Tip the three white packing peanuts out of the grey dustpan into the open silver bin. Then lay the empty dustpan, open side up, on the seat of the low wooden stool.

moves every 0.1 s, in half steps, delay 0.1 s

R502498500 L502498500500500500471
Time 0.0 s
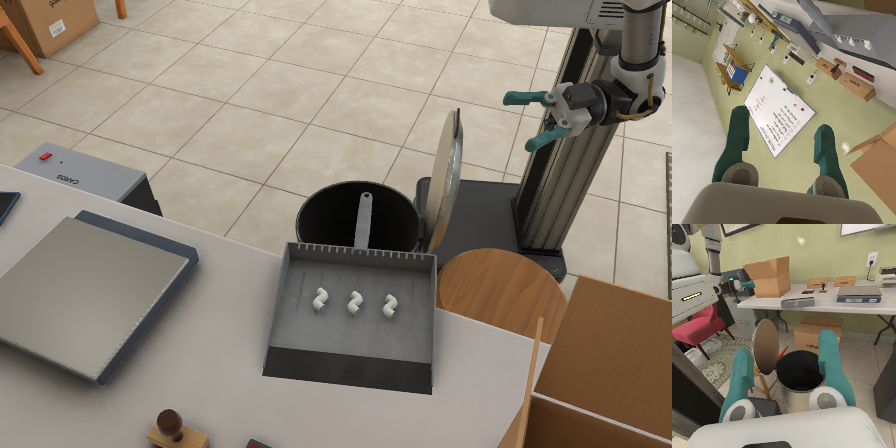C547 R514615563507507401401489492072e561552626 L568620414404507474526533409072e590543429

L500500500504500501500
L498500500508502501500e512500500
L496502501517504505500e518496499
L494504501527506506500
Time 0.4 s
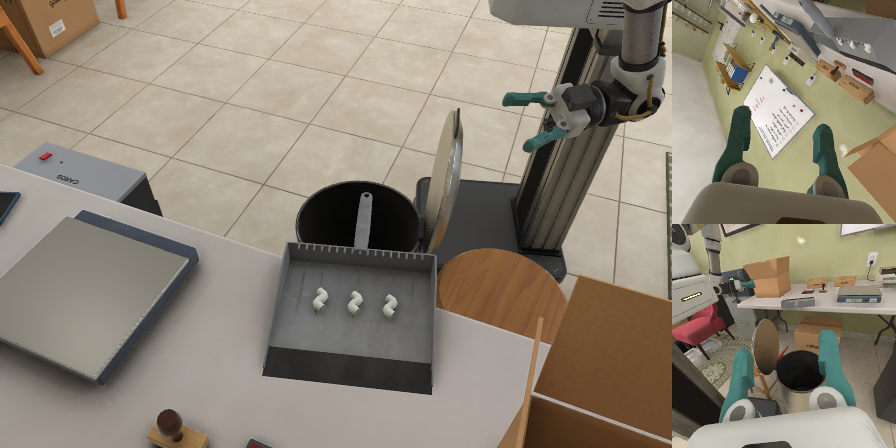C547 R514615563507507401401489492072e561552625 L567620414403507475525536410060e590542429

L490508498541508509500
L484512497551512508500
L482514497557512509500e499512496
L480514497562512508500
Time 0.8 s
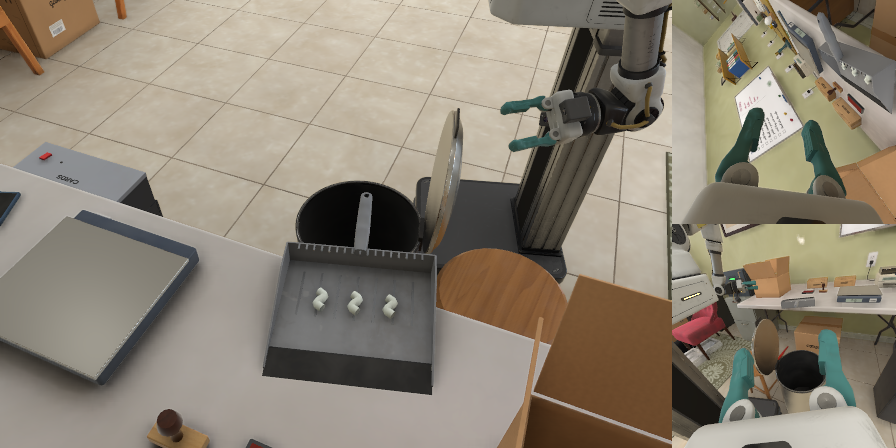C547 R514615563507507401401489492072e561552625 L564622413402507484517563424043e591543428

L482514497564512506500
L482514497564512504500
L482514497564512502500
L482514497565510500500
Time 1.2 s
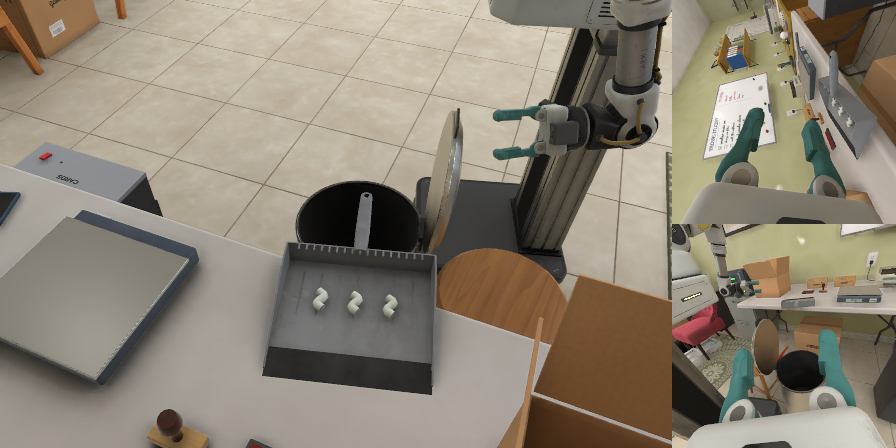C547 R514615563507507401401489492072e561552625 L560626412400508496509590457043e590546427

L480514497565510498500
L480514497565510498500
L483514495565508496500
L482514497566508494500
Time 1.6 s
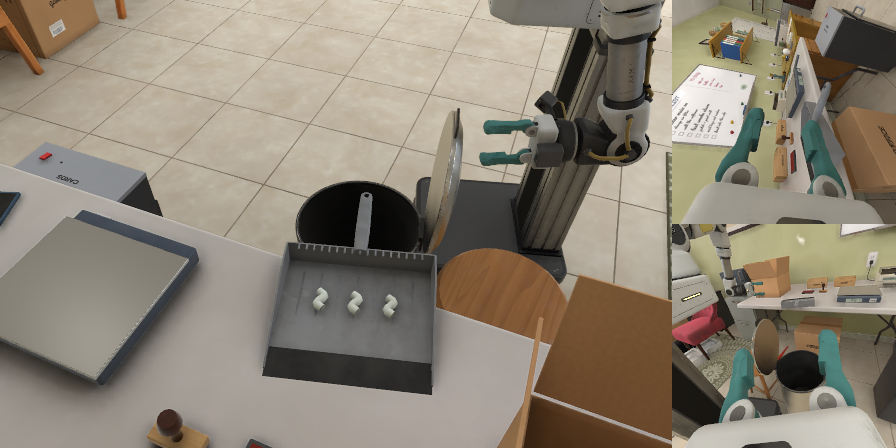C547 R514615563507507401401489492072e561552625 L556629411401507507507600500043e588550426

L482514497564506492500
L482514497564506492500
L483514495564504490500
L481514495565504488500
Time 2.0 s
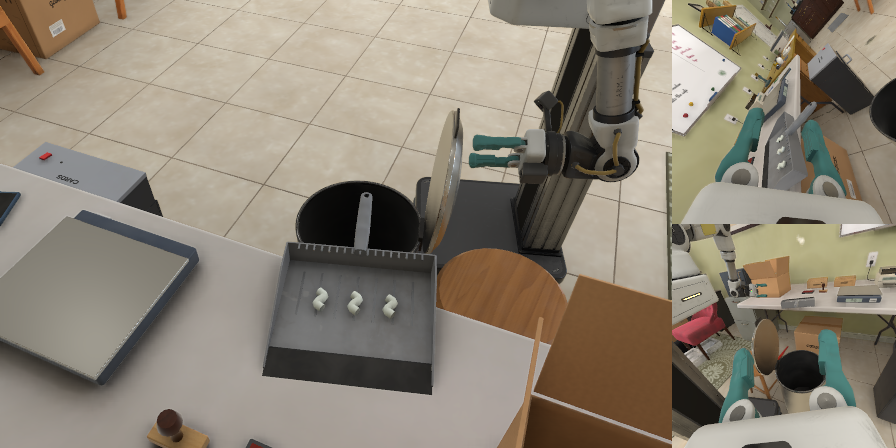C547 R514615563507507401401489492072e561552625 L552632410401507515513589543043e585554425

L481514495565504488500
L482514497565502488500
L482514497565500486500
L483514495563500486500
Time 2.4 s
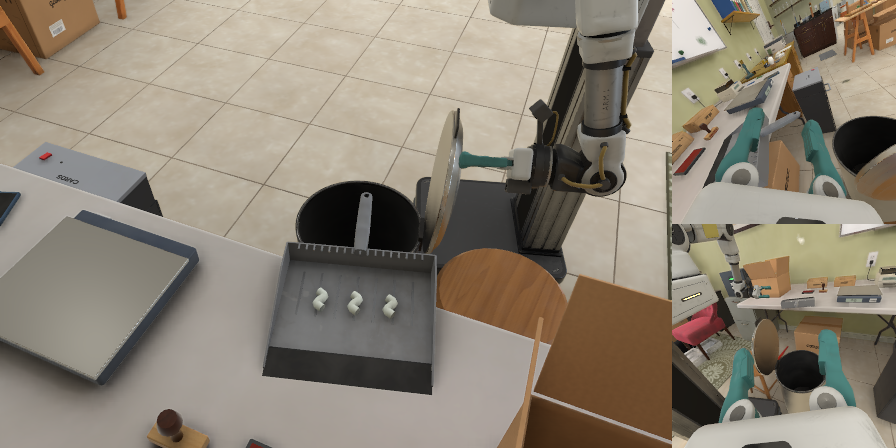C547 R514615563507507401401489492072e561552625 L549635409402507520520565573043e583558425

L481514495563500486500e498518498
L481514495563498484500
L483514495565496484500
L483514495565496484500
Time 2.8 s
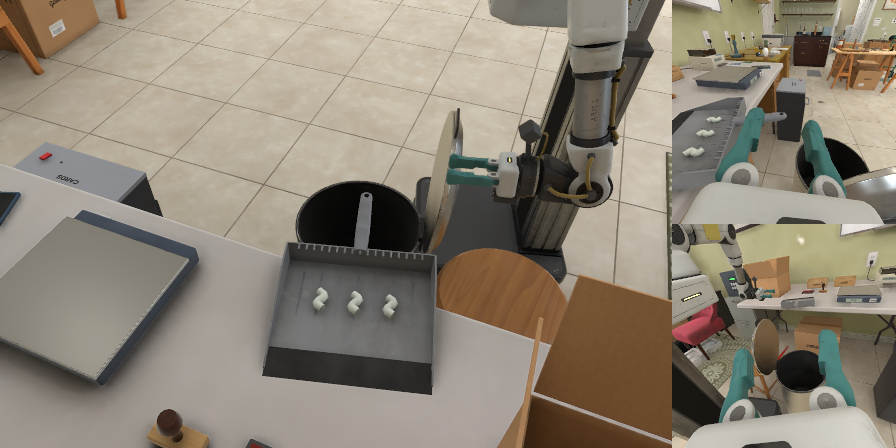C547 R514615563507507401401489492072e561552625 L544639408403507524525519595043e582562425

L483514495563494484500
L481514493563494484500
L481514493563494484500
L483514495563492486500
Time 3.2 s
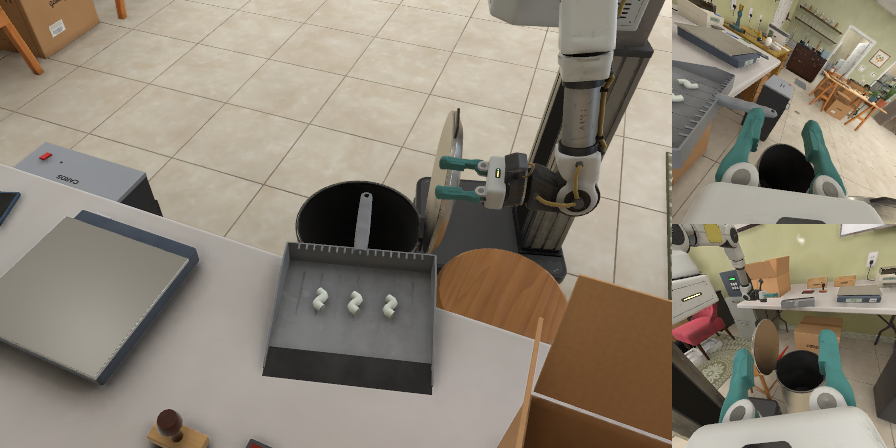C547 R514615563507507401401489492072e561552625 L540642406403507524521473594043e581565425

L483514495563490486500
L483514495563490486500
L483512493563490486500
L483512493563490488500
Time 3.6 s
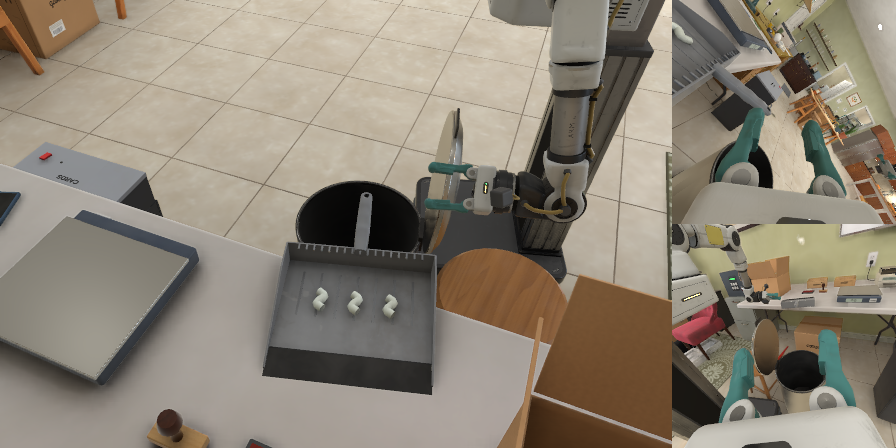C547 R514615563507507401401489492072e561552625 L536645405402507521511434574043e580569425

L481514493563490488500
L481514493563490488500
L483512493563488488500e504510499
L485514495562488490500
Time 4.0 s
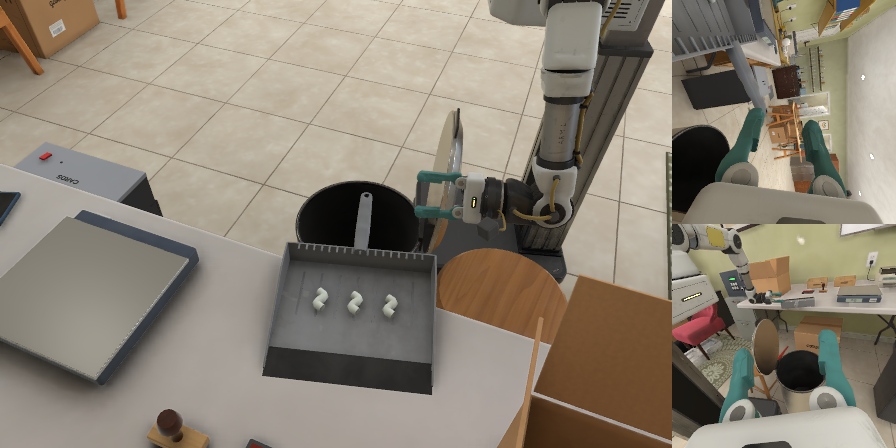C547 R514615563507507401401489492072e561552625 L532648403402507517501408539043e579572425

L485512495556488493500
L486510496546492493500
L492506497533494495500
L496502499523496496500
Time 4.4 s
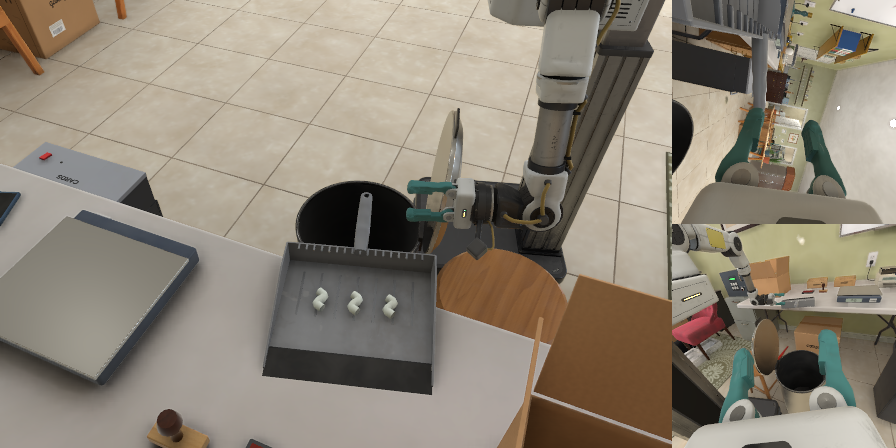C547 R514615563507507401401489492072e561552625 L528651402401507513494400504043e580574425

L498500500512496498500
hold
hold
hold
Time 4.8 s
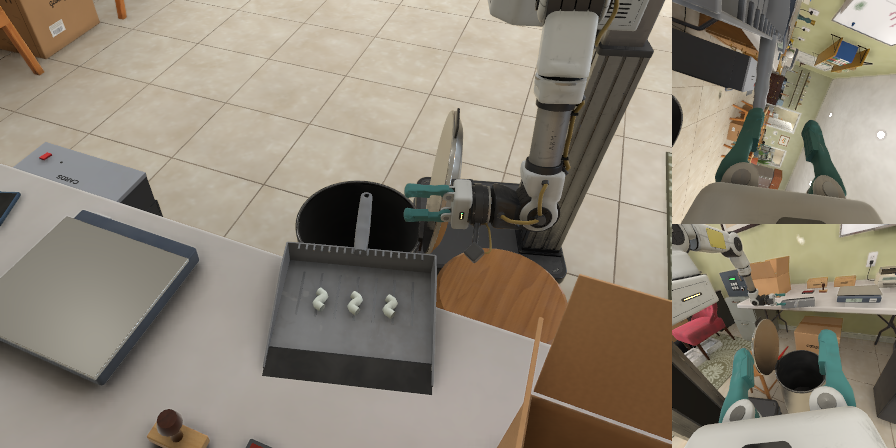C547 R514615563507507401401489492072e561552625 L528651402401507512492400495043e579574425

hold
L504496501
L506494503
hold
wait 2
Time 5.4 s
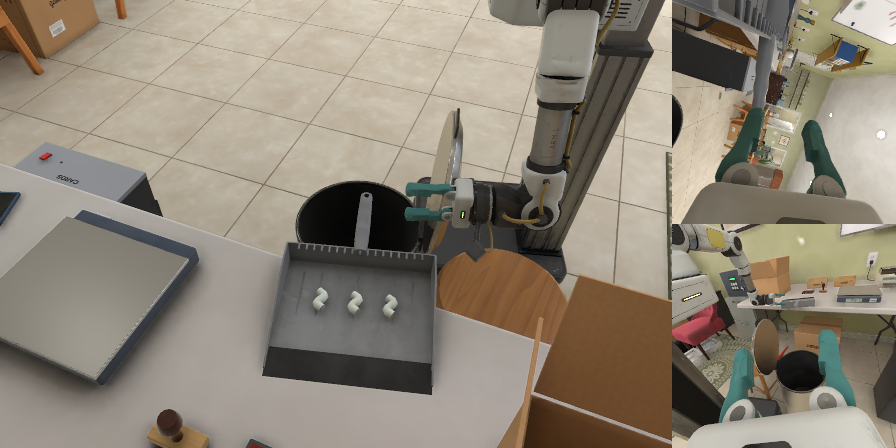C547 R514615563507507401401489492072e561552626 L528651402401507512492400496043e580574425

L494504501
L486512500
L474522498
L462530496
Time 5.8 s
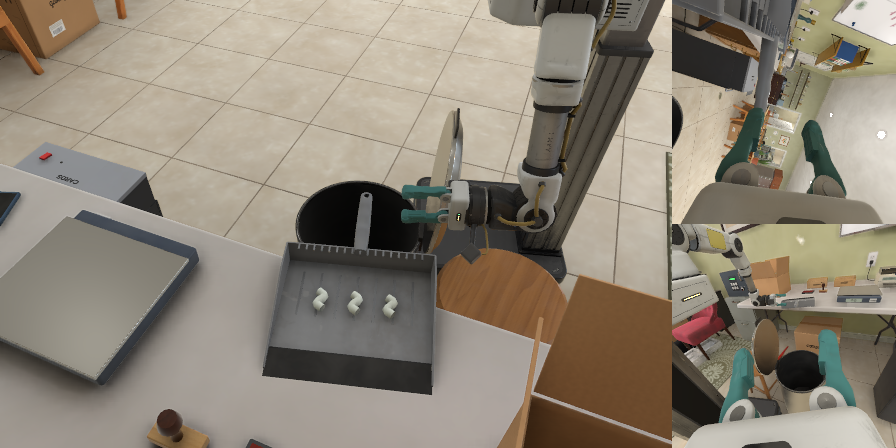C547 R514615563507507401401489492072e561552625 L526653402401507512493400496043e579575425

L454534497
L452532498
L456524499
L457516503
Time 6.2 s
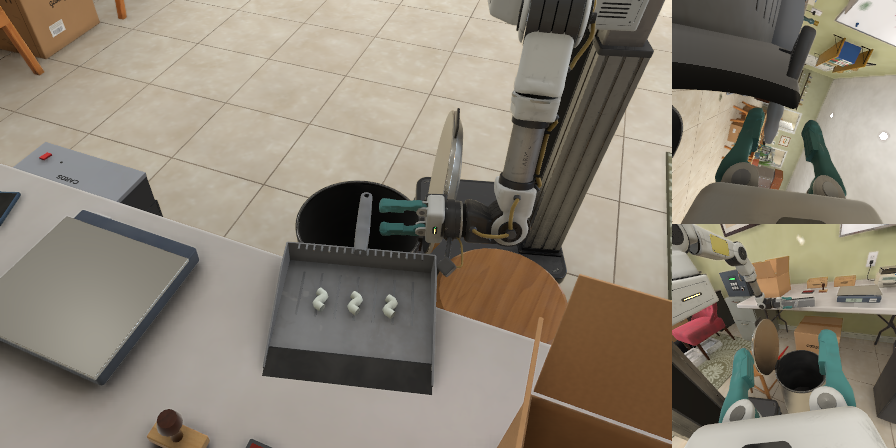C547 R514615563507507401401489492072e561552625 L517660401401507512493400496043e576584427

L461508506
L465504506
L473502504
L481500503
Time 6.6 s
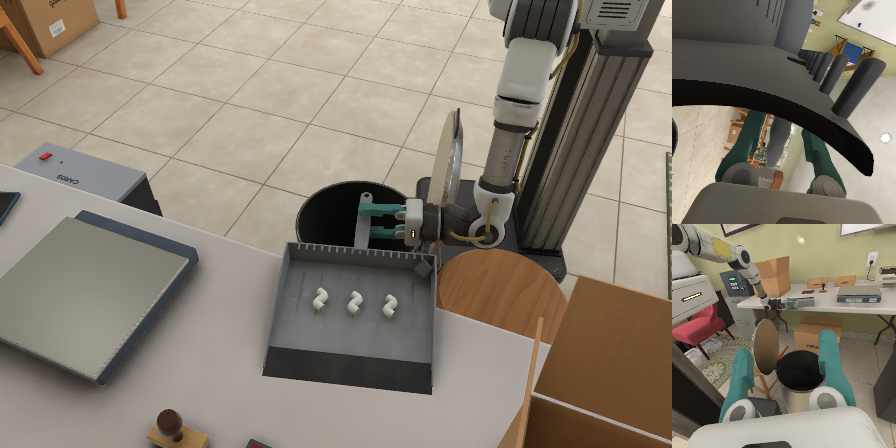C547 R514615563507507401401489492072e561552626 L509662402401507512493400496043e573588430

L491500503
hold
hold
L502496500500500500460
L502496500500500500460
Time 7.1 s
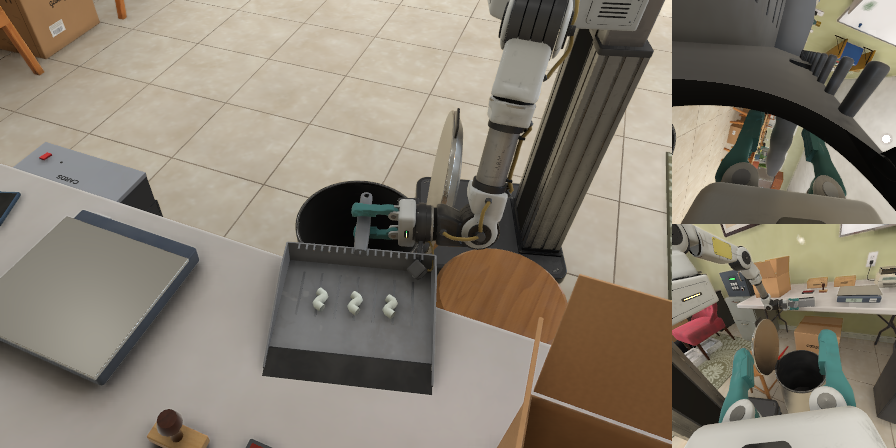C547 R514615563507507401401489492072e561552626 L507662402401507512493400496043e572589430

L502498502500500500460
L502498502
L502498502500500500467
hold
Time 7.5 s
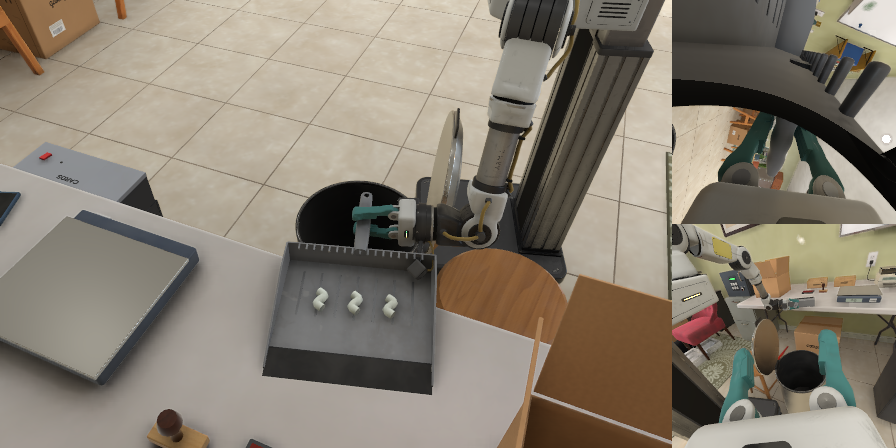C547 R514615563507507401401489492072e561552626 L507662402401507512492400496021e572589430

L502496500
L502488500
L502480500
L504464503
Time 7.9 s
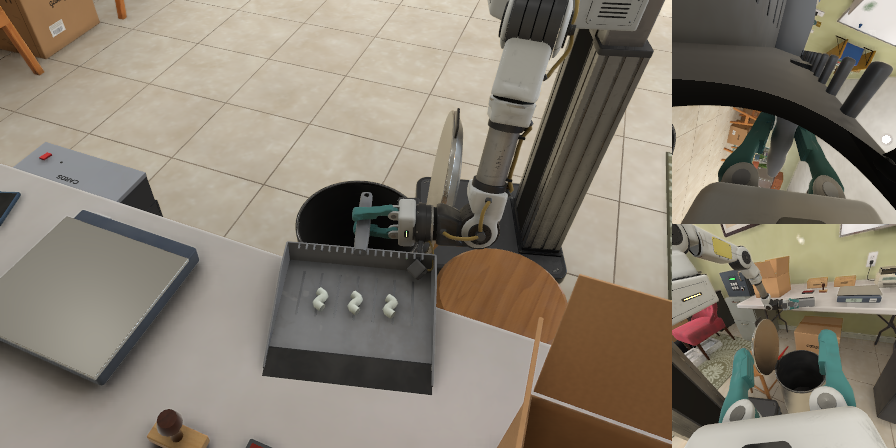C547 R514615563507507401401489492072e561552626 L507662402401507512492400495021e572588430

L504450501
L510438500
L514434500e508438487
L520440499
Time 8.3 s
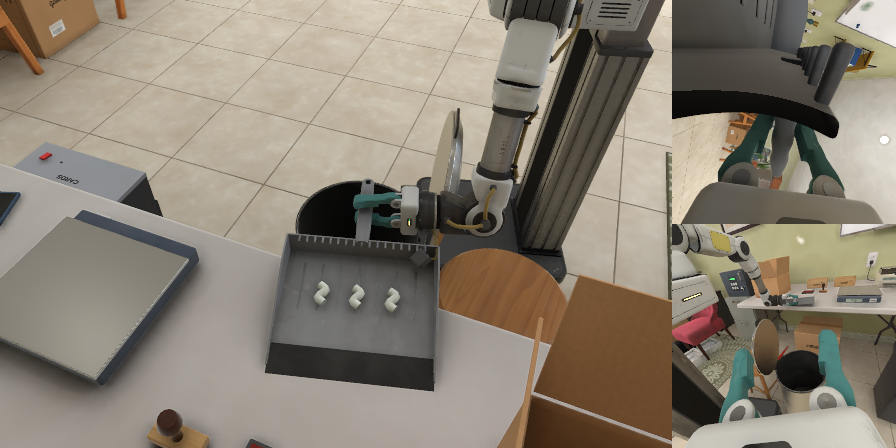C547 R514615563507507401401489492072e561552626 L507654402401508511492400495024e571579428

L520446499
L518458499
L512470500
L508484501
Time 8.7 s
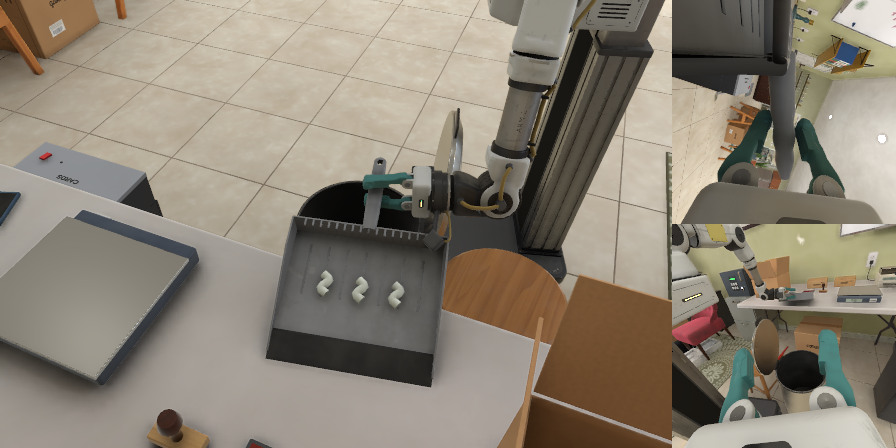C547 R514615563507507401401489492072e561552626 L511644401401508511492400495026e573568427

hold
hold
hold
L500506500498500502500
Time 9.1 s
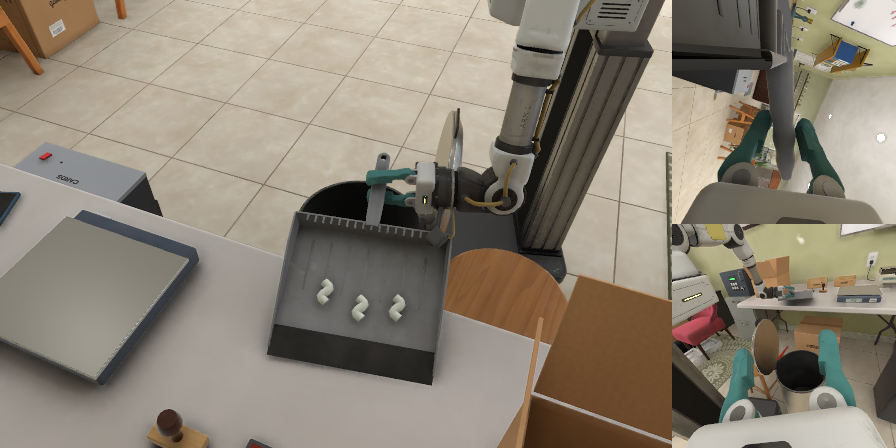C547 R514615563507507401401489492072e561552626 L512642401401507512492400495026e573566427

L498516500
L496534499
L496550499
L494562499
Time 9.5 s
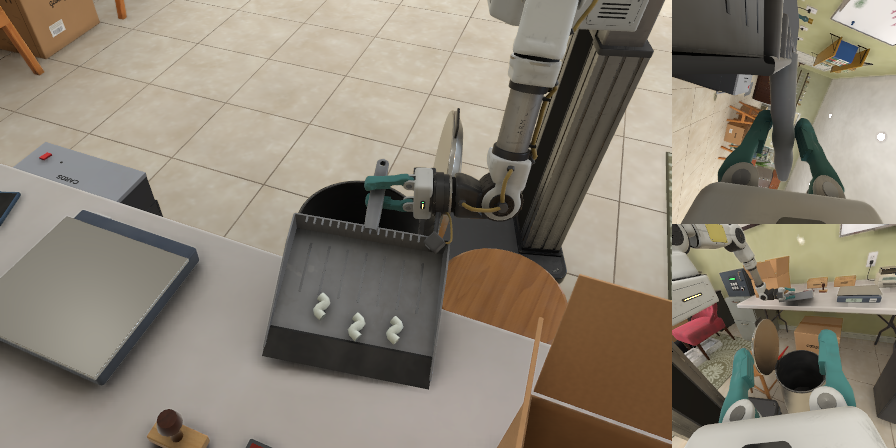C547 R514615563507507401401489492072e561552626 L511645401401507512493400495024e573571427

L494562499
L496554499
L500542500
L502528502
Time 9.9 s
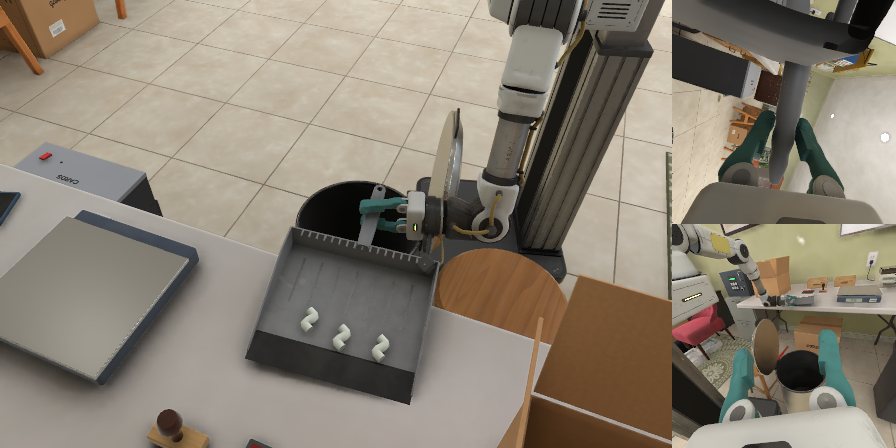C547 R514615563507507401401489492072e562552626 L509658400401507512492400496020e573584429

L502514500502500500516
hold
hold
hold
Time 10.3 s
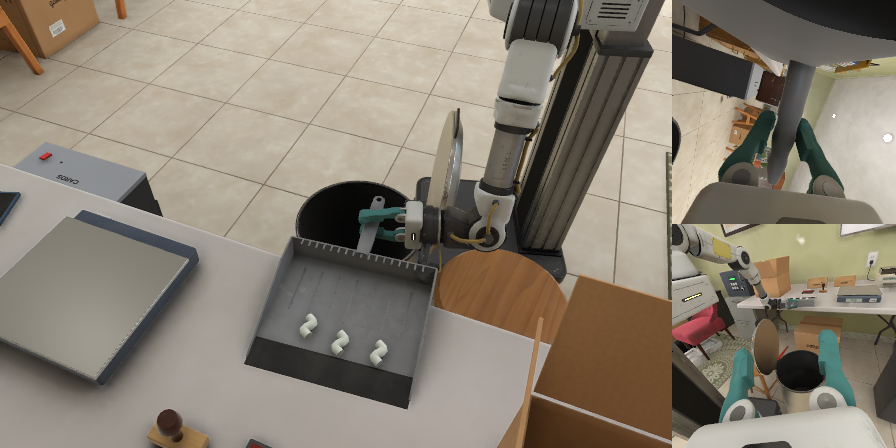C547 R514615563507507401401489492072e561552626 L509662400401508512492400497020e573589430

hold
hold
hold
hold
L501498496500496500500
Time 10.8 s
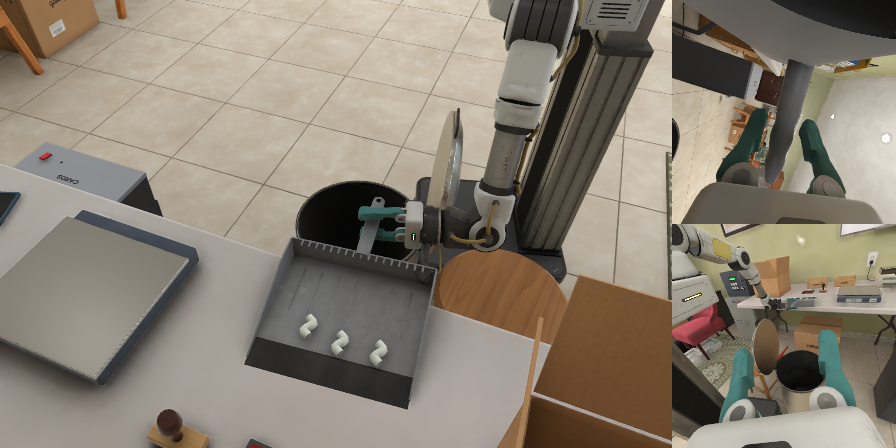C547 R514615563507507401401489492072e561552626 L509662400401507512492400496036e573589430

L500498490500492500500
L499500482498486500500
L498500473496482499500
L497500469496478499500
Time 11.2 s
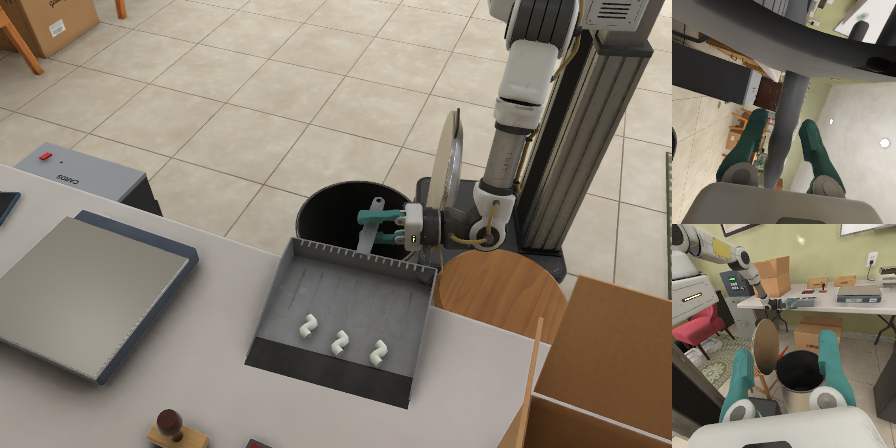C547 R514615563507507401401489492072e561552626 L509662397400507505492400496036e574589430

L497500469496478497500
L498500475498484498500
L501500484498490500500
L501498492500494500500
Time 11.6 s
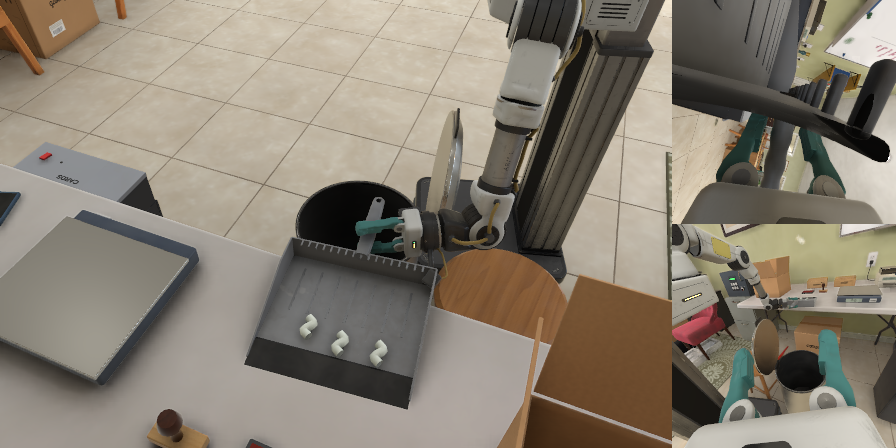C547 R514615563507507401401489492072e561552625 L508663392401509493492400497036e574588429

hold
hold
L502498502500500500464
hold
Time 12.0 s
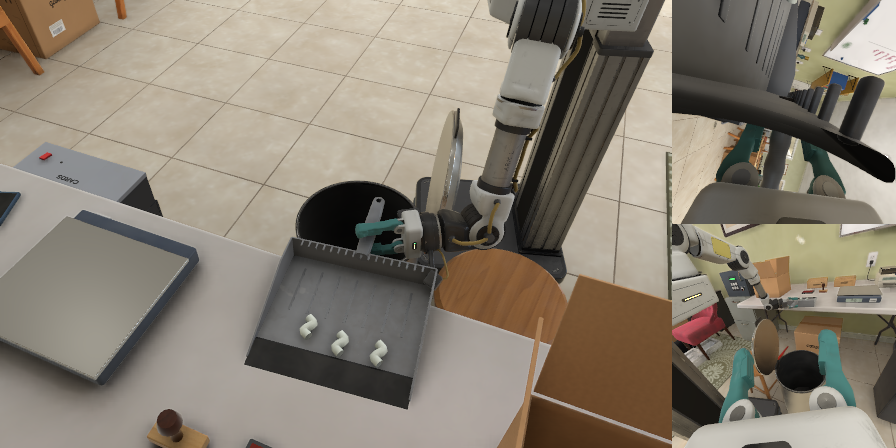C547 R514615563507507401401489492072e561552625 L508663391401509491492400497036e574588429

hold
hold
hold
hold
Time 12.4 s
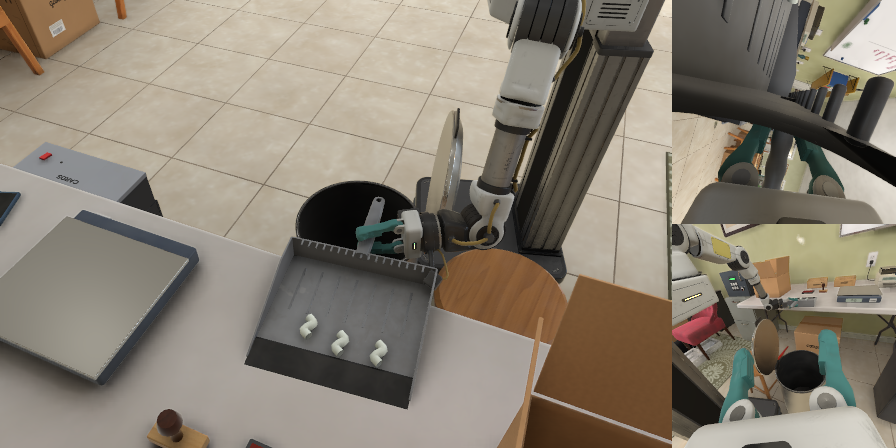C547 R514615563507507401401489492072e561552626 L508663391401509491491400497022e574588429

hold
L502490500
L502482502498500502500
L502466502
L502452500
L502438500496500501500
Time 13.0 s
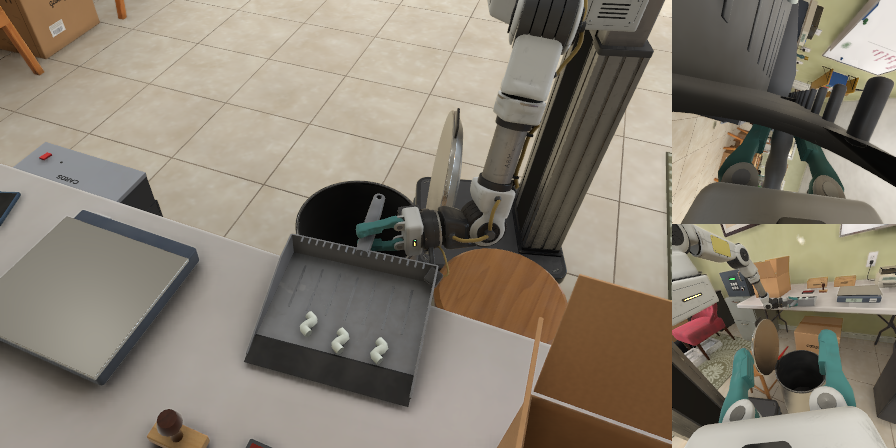C547 R514615563507507401401489492072e561552626 L508660391401509491492400497022e574585428

L502432500493500503500
L502434502e505444493
L502444502e507452495
L502458500496502501500
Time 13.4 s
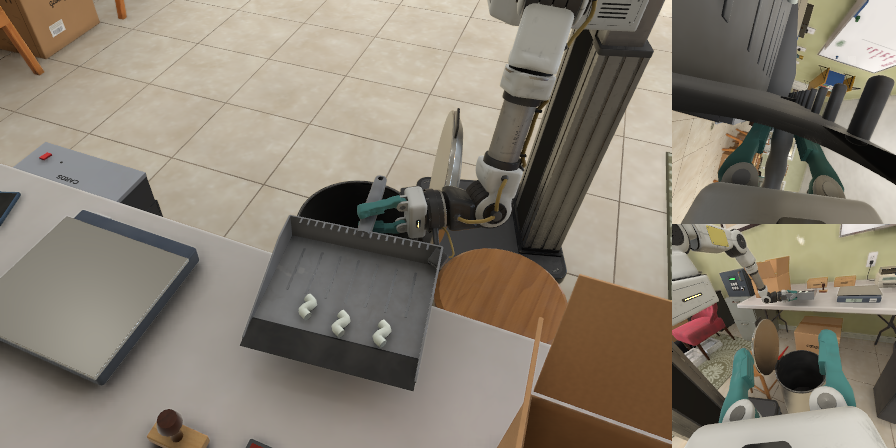C547 R514615563507507401401489492072e561552626 L508650391401508490492400498022e574573427

L502474500
L500484500
hold
hold
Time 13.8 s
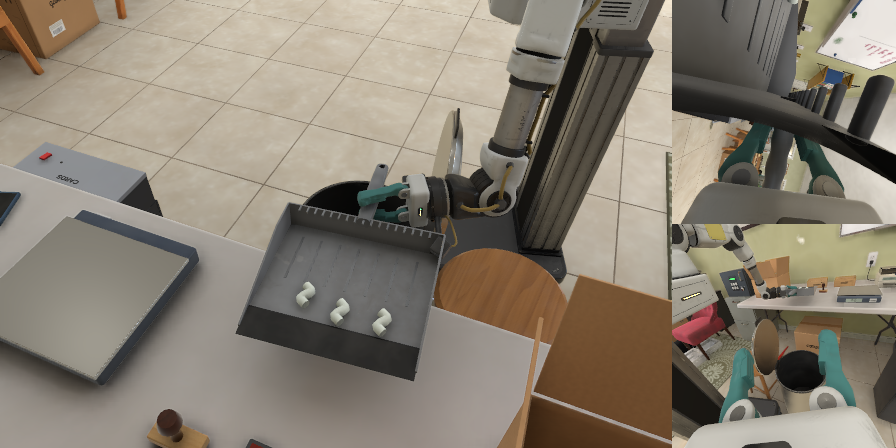C547 R514615563507507401401489492072e561552626 L508643391401508491492400499022e575568426

hold
L498498512498498502500
L490498523498496502500
L477500541500494500500
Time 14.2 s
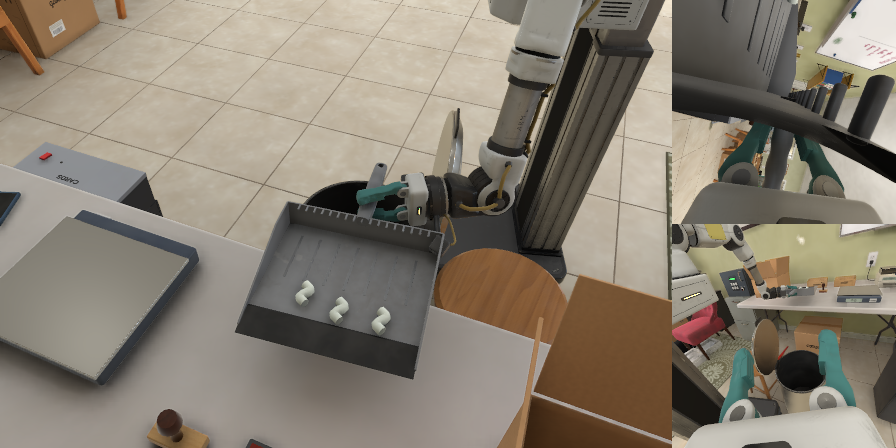C547 R514615563507507401401489492072e561552626 L507643392401507490493400500022e574568427

L467502555500492500500
L455508578500490500500
L447510593498488502500
L443510604498488502500
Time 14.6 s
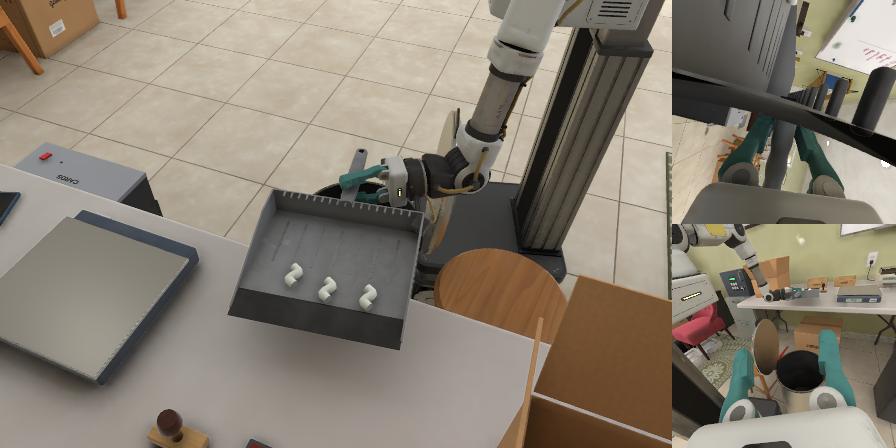C547 R514615563507507401401489492072e561552626 L500645404402508483492400498022e571566428

L442510608498486502500
L444510610498486502500
L445512613498486502500
L449512613498486500500
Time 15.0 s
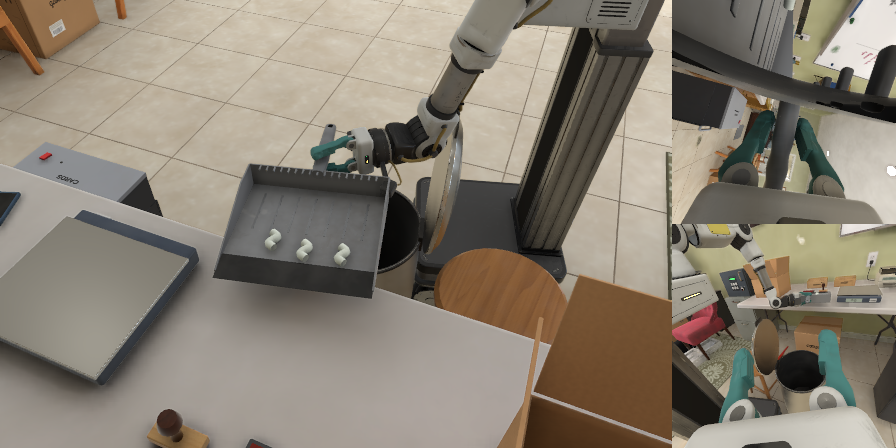C547 R514615563507507401401489492072e561552626 L488647425404507472493400499022e563568432

L453512616500484500500
L459510615500484502500
L463512618498484502500
L469512619498484502500
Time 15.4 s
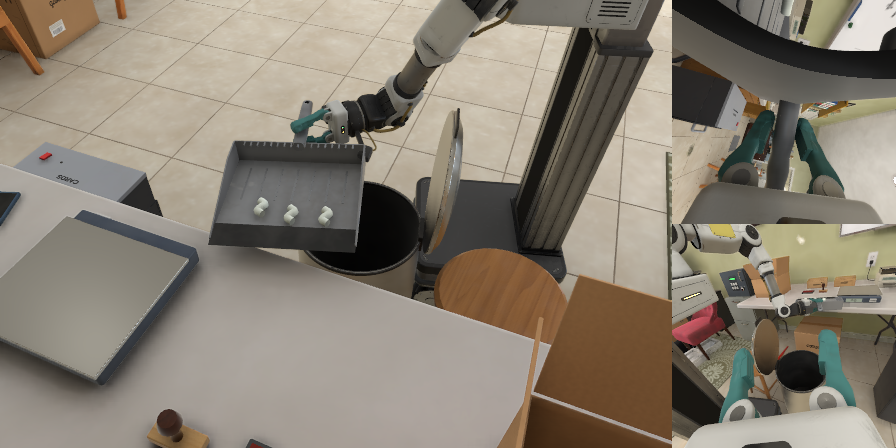C547 R514615563507507401401489492072e561552626 L478650448408507461493400498022e554576439

L474514621500482500500
L483514621500482500500
L490514622500482500500
L498514623500482502500
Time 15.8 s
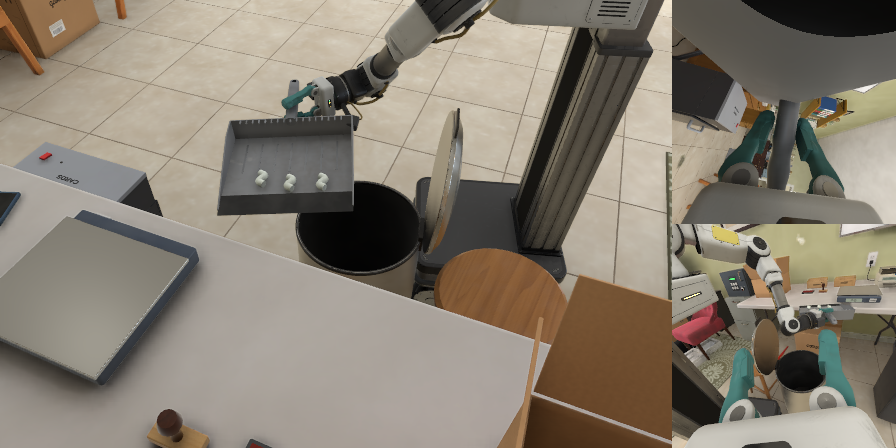C547 R514615563507507401401489492072e561551626 L473654472414508449493400497022e545588452

L504514624502482502500
L511514621506482503500
L517516622508482503500e485542619
L521516619512482504500e485520629
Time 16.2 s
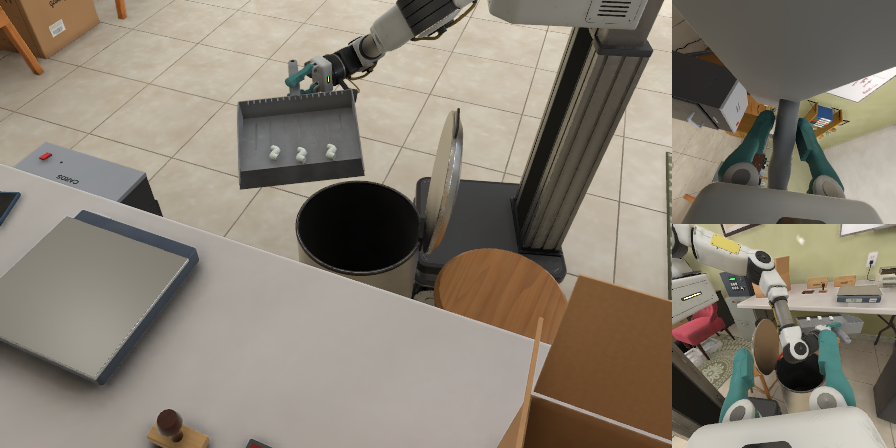C547 R514615563507507401401489492072e561551626 L474657496423508437495400493022e539600472

R502498500 L524514617515484506500e493510635
L522512603519486509500e505504622
L521510582522488512500e510502599
L516508553528490515500e508500562
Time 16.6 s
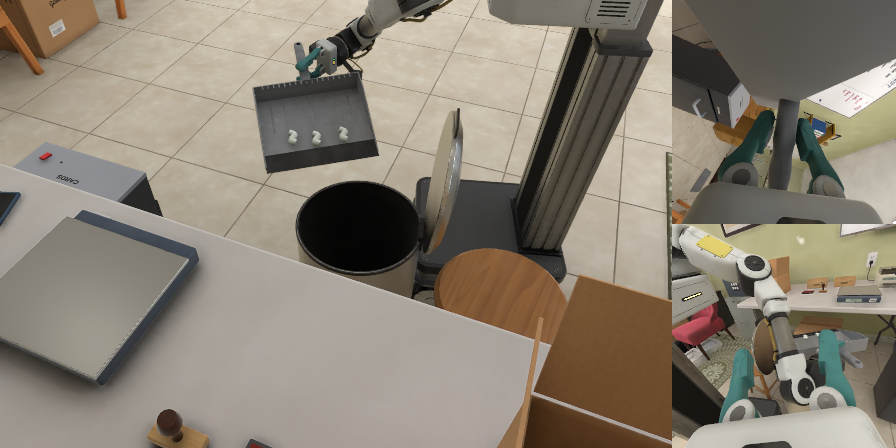C547 R514615563507507401401489492072e561551626 L478661518431513429502402481022e538603497

L512508526534492518500e502500523
L511506492537492520500
L513506468539494521500
L519506444541494523500
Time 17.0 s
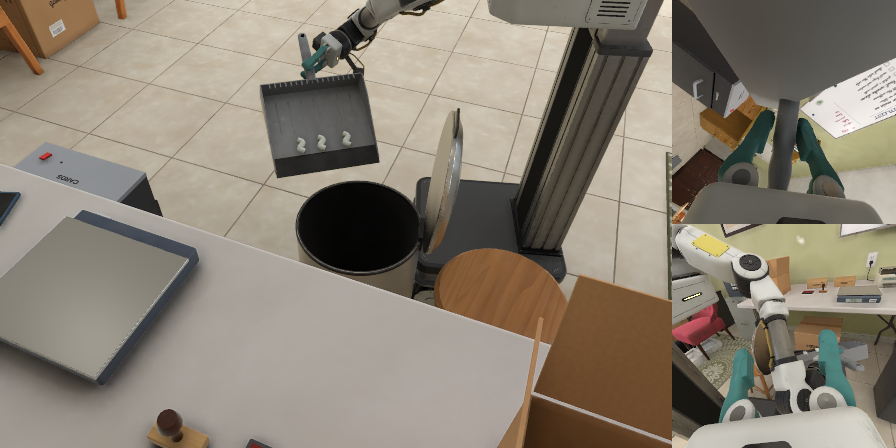C547 R514615563507507401401489492072e562552626 L481663522433522429516411457022e539603502

L525506431541494523500
L535504419541494525500
L543504412539492524500
L547504406539490524500
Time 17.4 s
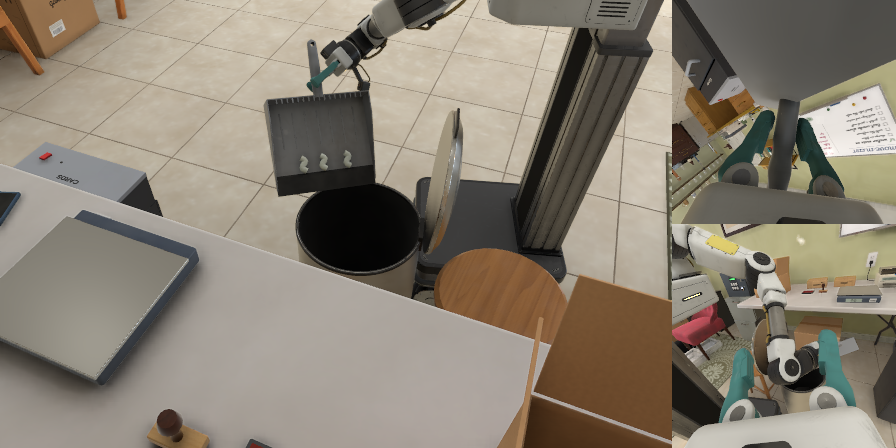C547 R514615563507507401401489492072e562552626 L486665509430531436531432433022e537601483

L550506403539490524500
L554506401538492526500
L559504400538492526500e562496394
L560504406536490526500
